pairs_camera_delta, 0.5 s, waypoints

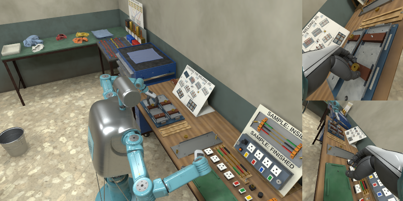R 255 346 1245, 9 64 76, 19 -76 62, 22, tips 15 29 124, 22 65 125, 4 65 125. L 11 31 1929, 3 82 58, -99 -4 10, 30, tips 15 -24 124, 24 -70 126, 6 -69 125. Base. Camera 1198, -4 -82 -57

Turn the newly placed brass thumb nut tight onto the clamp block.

R: position x=+0 y=+0 z=+0 grip=+1 thumb thumb_x=+0 thumb_y=+0 thumb_z=+0 index index_x=+0 index_y=+0 index_z=+0 middle middle_x=+0 middle_y=+0 middle_z=+0 | L: position x=+2 y=+0 z=+0 rotation rx=-2.0 ry=-44.9 rz=-31.3 grip=+1 thumb thumb_x=+0 thumb_y=+0 thumb_z=+0 index index_x=-1 index_y=-1 index_z=+0 middle middle_x=+0 middle_y=+0 middle_z=+0 | base forward=+0 left=+0 turn_left=+0.0
